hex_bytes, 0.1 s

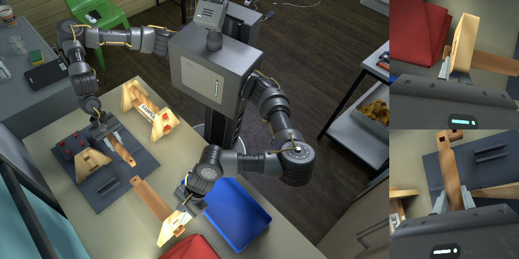R -330 988 594, 34 87 -36, -74 1 -68, 32. L -52 969 287, -36 87 -34, -68 1 74, 18. Base. Camera 1880, 0 83 56, 100 0 0

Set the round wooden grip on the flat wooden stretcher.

9098157FE800800800FFF800800800800800800FCC800800800
